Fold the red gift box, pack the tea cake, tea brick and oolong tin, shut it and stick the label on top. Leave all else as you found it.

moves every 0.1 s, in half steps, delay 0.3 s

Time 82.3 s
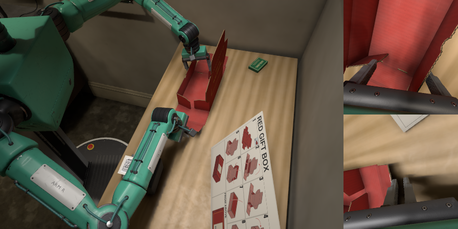C553 R501718388542585530467546418014e442671286 L519714475522598496404522520101e440631535

R512444537493512481500
R515444543490510485514e541490554
R517452546493506493500e541484554
R515462547496502498540e536486553
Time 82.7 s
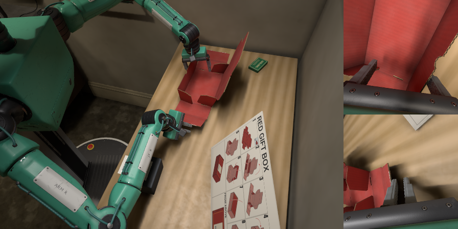C553 R504713395560574529469555422014e442677291 L519714475520598496404521520101e440631535

R513478544e527492549
R512494542500500500531e519500545
R515504543502500499500e513508544
R516510544503500498500e512510545
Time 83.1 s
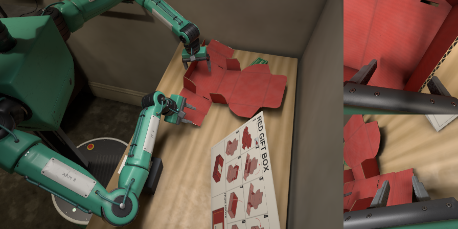C553 R507706405563573525469553421054e450675302 L519714475520598496404520520101e440631535

R510506527
R503500508
hold
hold
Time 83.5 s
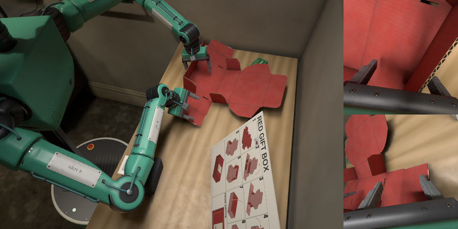C553 R510707414564573525469554422080e452676310 L519714475520598496404520520101e440631535

hold
hold
R491456482 L493492507503508508479
R488416465498500501490e511460472 L486484516505516516460
R496410464485502507500e528438492 L484480520507520519469
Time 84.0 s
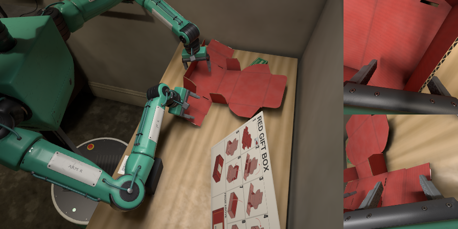C553 R511707414564573526469554422080e452676310 L519714475520598496404520520101e440631535

R507432474472502515484e540430527 L481482519506520520471
R521458489459504521500e546430558 L483484522507520522500
R528478499452504525486e545436585 L487484520507518519460e515486486
R527488502449506525500e539440599 L490488511505510511500
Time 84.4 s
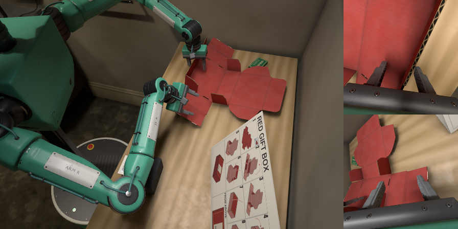C553 R510693408562576520467548418060e457665309 L516712478509600498406509532050e441629534

R523488499451506524500e529444595
R513490499470504516500
L499496498500500500500
hold
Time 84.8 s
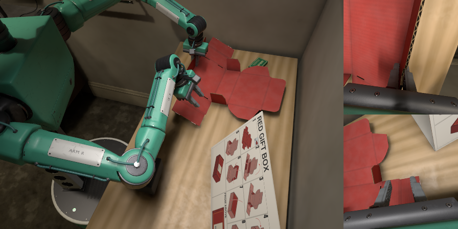C553 R516689408547587489459510409040e465651328 L514709482497600501409497541003e442627533

hold
L489518505498500497500
L481538507498498494500
L476548499497498492500
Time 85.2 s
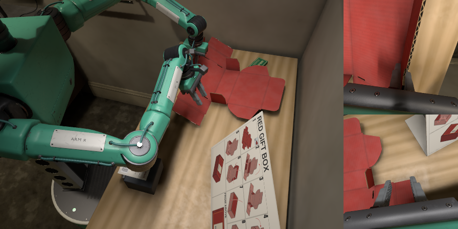C553 R517688408542588480458500409040e466650330 L514709482497600501409497541003e442627533

L476546484497498492500
L471540469498498494500
L468530454500498496500
L465522444501496497500e515504486
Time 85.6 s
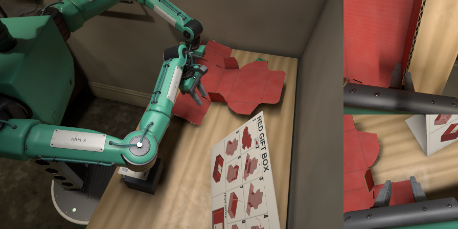C553 R517688408542588481458500409040e466650330 L510717482502600499408502540003e439631536

L462516439499496498500
L463508438500496500500
R497502502499498498500 L463504438500496500500
R487532517498490497500 L465502441500496500500
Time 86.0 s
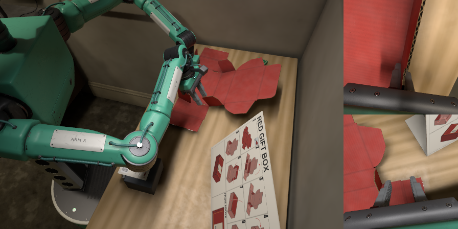C553 R517688408542588481458500409040e466650330 L503724470505600498407505537003e441633534

R480560532497484492500 L470502448
R484546524498486494500 L481500467
R494514509 L493500488503500501500
R497498499
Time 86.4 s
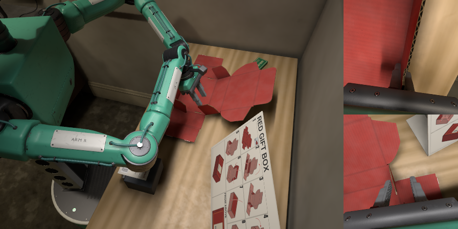C553 R516693411545588482462500407040e465654332 L497725459505600498406506534003e444634531

hold
hold
hold
hold
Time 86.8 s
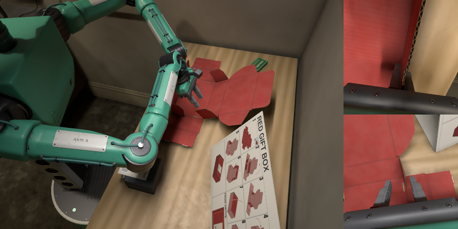C553 R514697413547586483466500406040e465655332 L495725456505600498406505534003e445634530

R498496497
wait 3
R512522493500500500497
R526548488e496514500
R531558485
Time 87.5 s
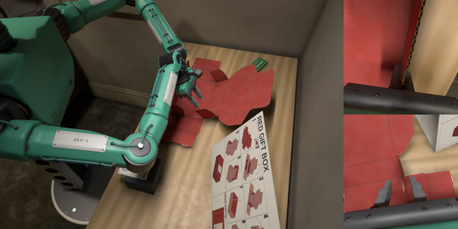C553 R514697413547587483466500406040e464655332 L495725456505600498406505534003e445634530

R527552487
R515532490
R504508495
hold
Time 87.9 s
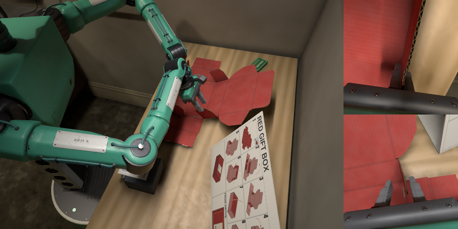C553 R520707411547587483466500406037e463659332 L495725456505600498406505534003e445634530

R497498499500500500497
R499498498500500500497
R499498498500500500497
R499498498500500500497
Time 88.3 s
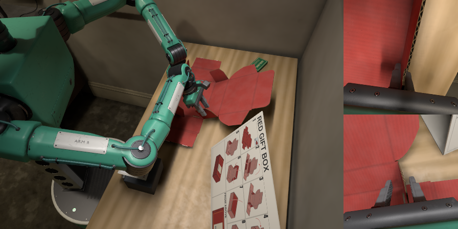C553 R521710410547587483466500406037e463659332 L495725456505600498406505534003e445634530

R497498499500500500497
R497498499500500500497
R497498499500500500497
R498498497502500499497
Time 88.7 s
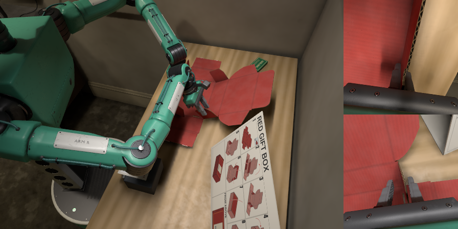C553 R522710410547587483466500406030e463659332 L495725456505600498406505534003e445634530

R498498497502500499497
R499498498500500500497
R497498499500500500497
R499498498500500500497
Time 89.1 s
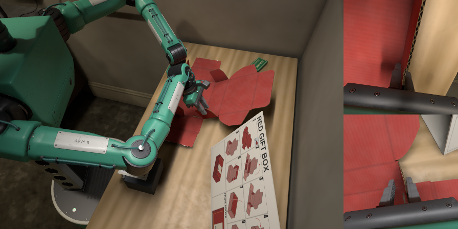C553 R521710410547587484466500406024e463659332 L495725456505600498406505534003e445634530

R499498498500500500497
R499496498500500500497
R497498499500500500497
R497498499500500500497
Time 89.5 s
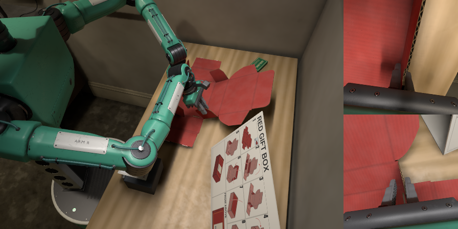C553 R522710410547587483466500406018e463659332 L495725456505600498406505534003e445634530

R499498498500500500497
R498498497500500500497
R498498497500500500497
R499498498500500500497
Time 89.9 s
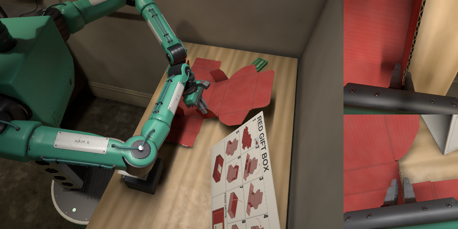C553 R521710410547587483466500406012e463659332 L495725456505600498406505534003e445634530

hold
R497498499502500499497
hold
R497498499500500500500
